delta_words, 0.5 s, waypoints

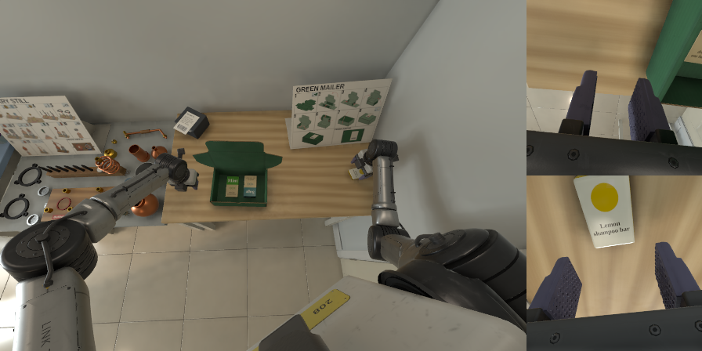R 431 796 340, 0 100 0, 26 0 -96, 72. L -292 736 247, 0 100 0, 100 0 -4, 34. Base. Head -31 69. Camera 1655, 0 93 36, 100 0 0

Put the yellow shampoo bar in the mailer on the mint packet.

R right 22 down 64 away 8 cw 1 open 8 L right 0
